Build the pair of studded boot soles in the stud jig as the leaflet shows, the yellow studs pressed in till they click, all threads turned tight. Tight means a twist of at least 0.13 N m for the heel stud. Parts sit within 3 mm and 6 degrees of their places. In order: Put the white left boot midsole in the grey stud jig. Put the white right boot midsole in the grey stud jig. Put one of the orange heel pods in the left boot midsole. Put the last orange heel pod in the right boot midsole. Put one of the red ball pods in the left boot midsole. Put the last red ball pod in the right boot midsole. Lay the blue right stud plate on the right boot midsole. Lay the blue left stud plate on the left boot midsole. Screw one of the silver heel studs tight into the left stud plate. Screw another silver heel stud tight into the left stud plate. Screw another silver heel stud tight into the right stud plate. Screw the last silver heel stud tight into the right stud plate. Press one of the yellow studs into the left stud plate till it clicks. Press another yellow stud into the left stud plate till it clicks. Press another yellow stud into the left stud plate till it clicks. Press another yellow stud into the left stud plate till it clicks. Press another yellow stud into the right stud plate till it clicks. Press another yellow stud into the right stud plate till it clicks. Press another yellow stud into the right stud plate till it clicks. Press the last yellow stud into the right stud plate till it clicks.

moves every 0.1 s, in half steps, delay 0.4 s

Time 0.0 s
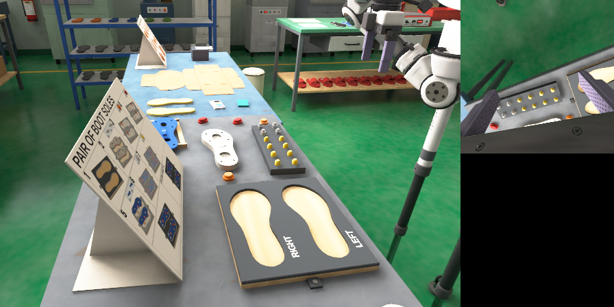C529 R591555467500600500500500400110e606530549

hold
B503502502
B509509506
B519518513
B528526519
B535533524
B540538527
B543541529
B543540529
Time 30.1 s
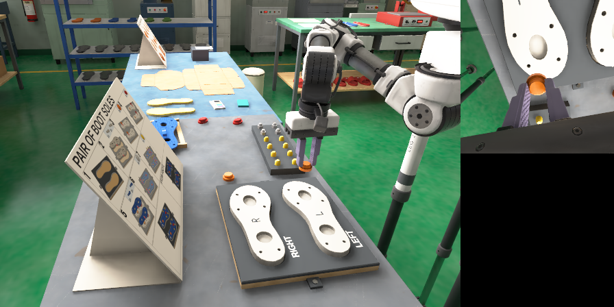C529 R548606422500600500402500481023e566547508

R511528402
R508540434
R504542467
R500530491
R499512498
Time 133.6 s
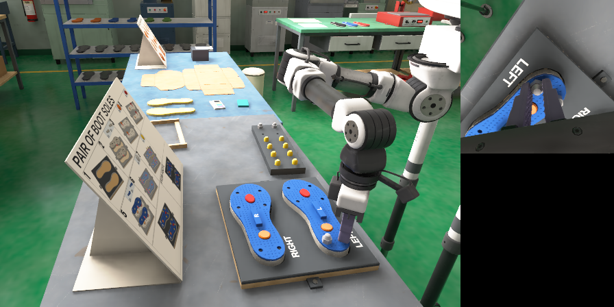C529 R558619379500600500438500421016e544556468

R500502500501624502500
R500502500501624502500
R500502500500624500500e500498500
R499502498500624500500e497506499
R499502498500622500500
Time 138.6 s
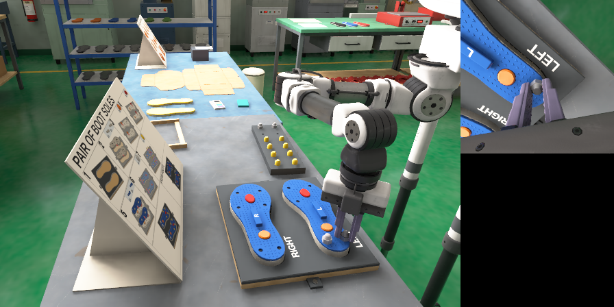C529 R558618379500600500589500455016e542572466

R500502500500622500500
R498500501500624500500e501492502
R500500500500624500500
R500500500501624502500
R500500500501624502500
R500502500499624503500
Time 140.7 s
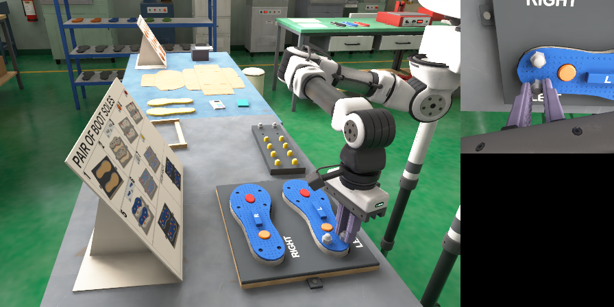C529 R558619379500600500489500599016e544555468

R497500499500618500510
R498500501500576500509
R498500501501532502500
hold
hold
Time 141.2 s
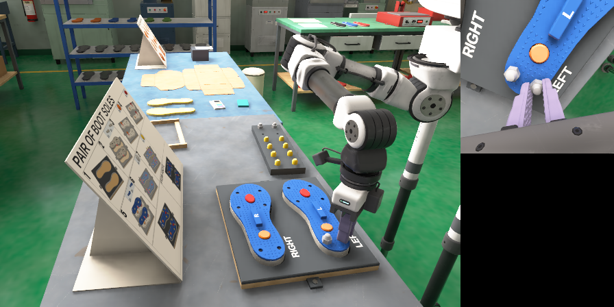C529 R558619379500600500576500565016e546548467

R502500499500498500500
R502500499500490500500
R500500500500450500500
R500500500500408500500
R500500500500382500500
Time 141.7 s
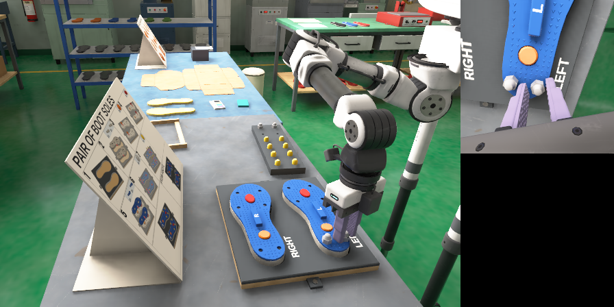C529 R558619379500600500584500554025e547547467

R500500500502376499500
R500502500502376499500e489536501
R499500498500376500500
R500500500500376500500
R500500500500376500500
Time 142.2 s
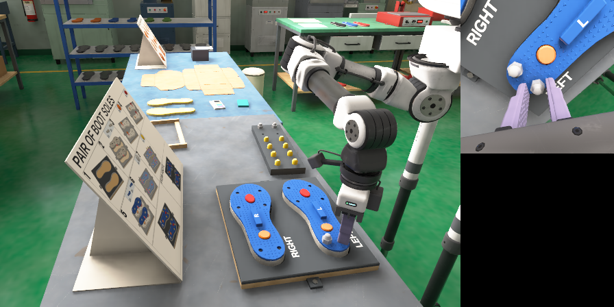C529 R558619379500600500524500597025e545552468

R500502500500376500500
R500502500500376500500
R500500500500376500500
R500500500502376499500
R500500500502376499500
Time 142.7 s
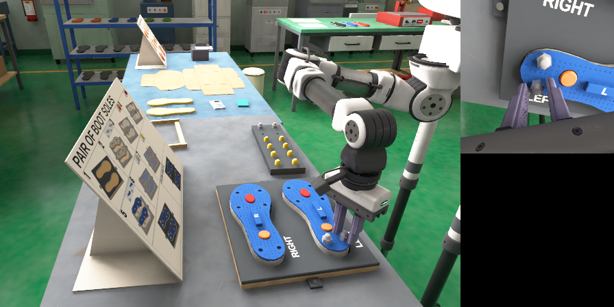C529 R558619379500600500418500558025e543559468

R500500500500376500500e496526497
R500500500500376500500
R500500500500376500500
R500500500500376500500
R500500500500376500500
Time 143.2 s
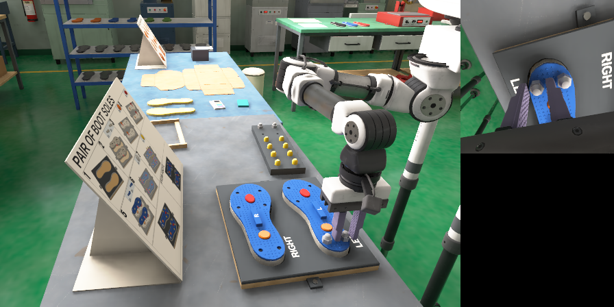C529 R558619379500600500411500454025e542564467

R500500500502376499500
R500500500502376499500
R500500500502376499500
R500500500500376500500
R500500500500376500500
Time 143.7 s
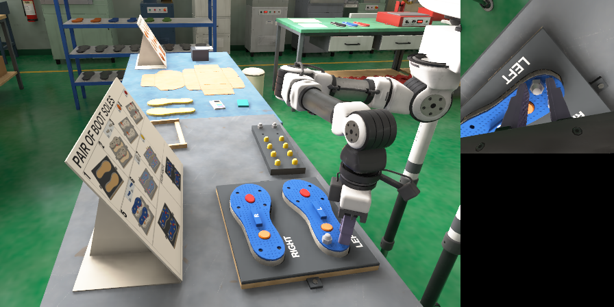C529 R558619379500600500489500401025e542568467

R500500500500384500475e499516498
R500500500500424500500
hold
hold
R500500500502500499500
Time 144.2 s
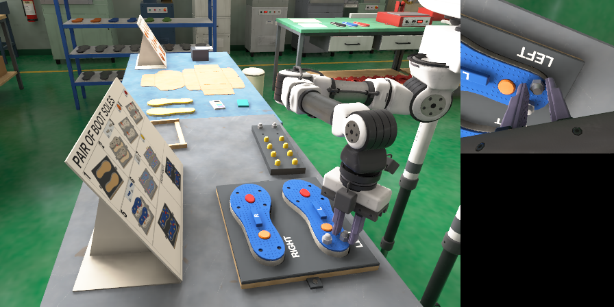C529 R558619379500600500582500443025e542571467

hold
hold
hold
R500500500500548500500
R500500500500596500500
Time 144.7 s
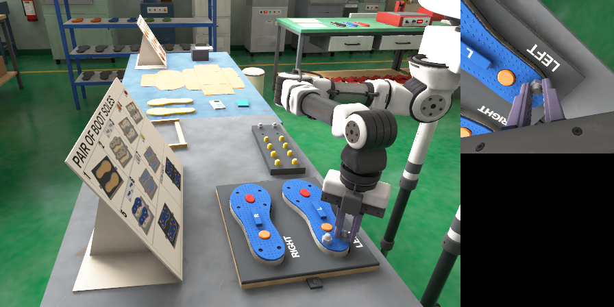C529 R558619379500600500589500454016e542572466

R500500500500622500500
R500500500500624500500e500492504
R500500500500624500500
R500500500500624500500
R500500500499624503500
R500500500501624502500
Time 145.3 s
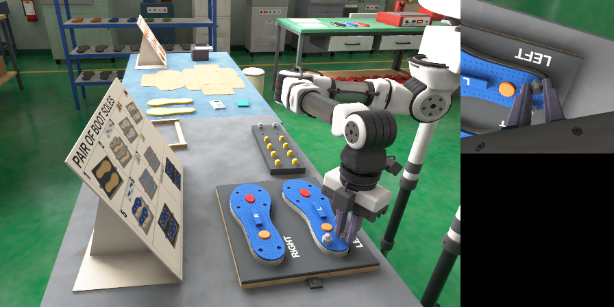C529 R558619379500600500544500410016e542570467

R500500500500624500500e501492502
R500500500500624500500
R500500500499624503500
R500500500501624502500
R500500500500624500500
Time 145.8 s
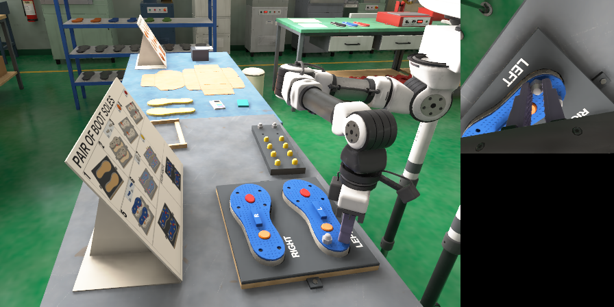C529 R558619379500600500441501420016e542566467

R498500501500624500500
R498500501501624502500
R498500501501624502500e504482498
R498500501501624502500
R498500501501624502500
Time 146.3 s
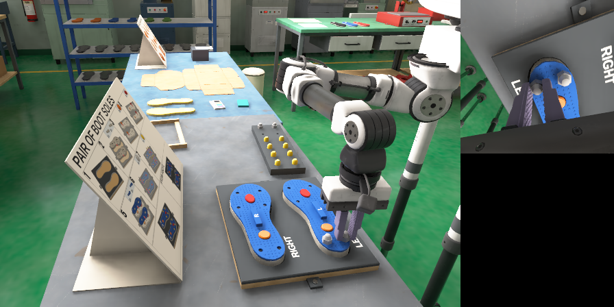C529 R558619379501600500401501515016e543562468

R498500501501626502500
R498500501501626502500
R498500501501624502500
R497500499501624502500e507476497
R497500499500624500500
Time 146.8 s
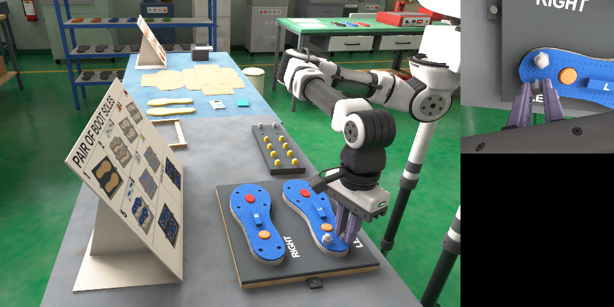C529 R558619379500600500479501598016e544556468

R497500499500616500510
R498500501501576502509
R498500501501532502500
hold
R500500500500492500500
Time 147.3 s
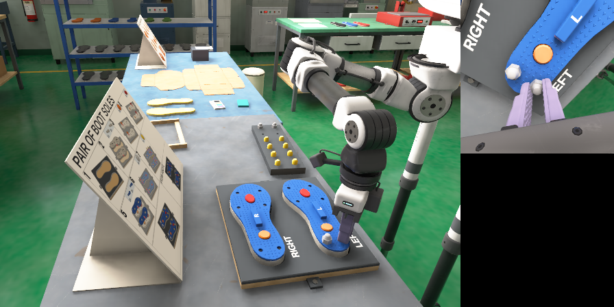C529 R558619379500600499569500572016e546549468

R502500499500450500500
R502500499500406500500
R500500500502380499500
R500500500502376499500
R499500498500376500500
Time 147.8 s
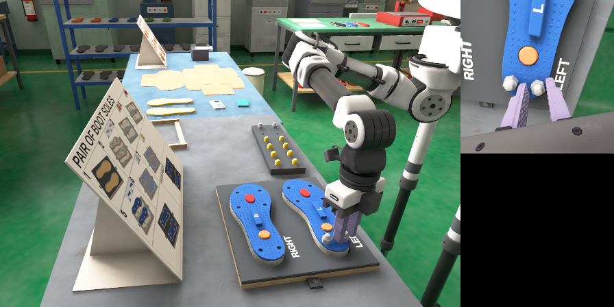C529 R558619379500600500582500558025e546549467

R500500500500376500500
R501502502500376500500e492532502
R500500500500376500500
R500500500500376500500
R500500500500376500500
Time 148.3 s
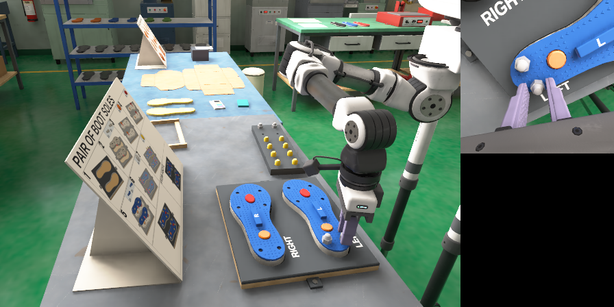C529 R558619379500600500492500600025e544555468

R500502500502376499500
R500502500502376499500
R500500500500376500500
R500500500500376500500
R500500500500376500500
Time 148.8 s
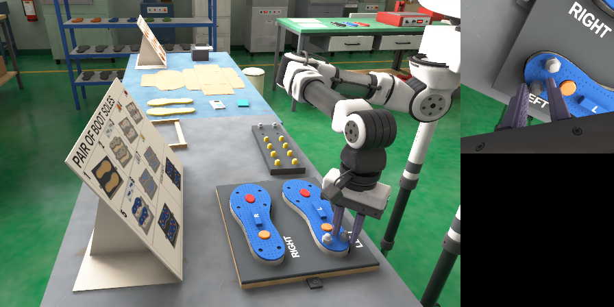C529 R558619379500600500408500539025e543562467

R500500500500376500500
R500500500500376500500e497522499
R500500500502376499500
R500500500502376499500
R500500500502376499500
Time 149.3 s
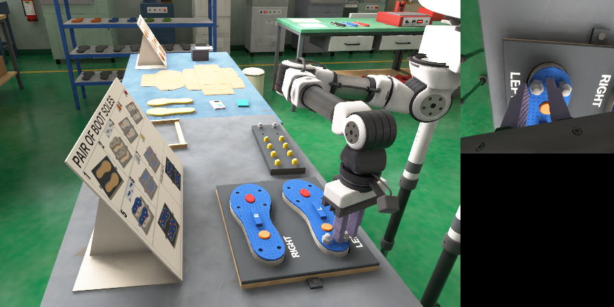C529 R558619379500600500423500436025e542566467

R500500500500376500500
R500500500500376500500
R500500500500376500500
R500500500502384499475
R500500500502424499500
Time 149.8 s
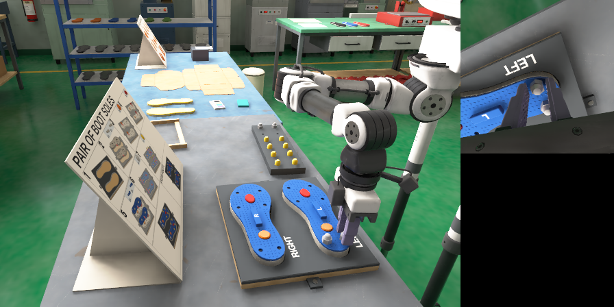C529 R558619379500600500521500402025e542570467

hold
hold
R500500500500500500500
hold
hold
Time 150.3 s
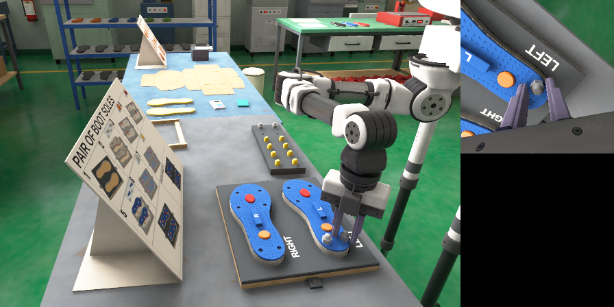C529 R558619379500600500589500454025e542571466

hold
R500500500500548500500e499506503
R500500500498598501500
R500500500498622501500
R500500500500624500500
R500500500500624500500
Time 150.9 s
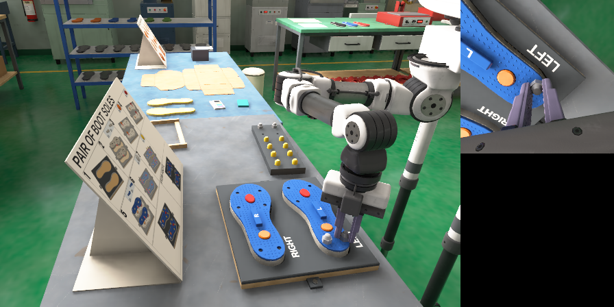C529 R558619379500600500584500445016e542571466

R500500500498624501500
R500500500498624501500
R500500500500624500500e501492502
R500500500500624500500
R500500500501624502500
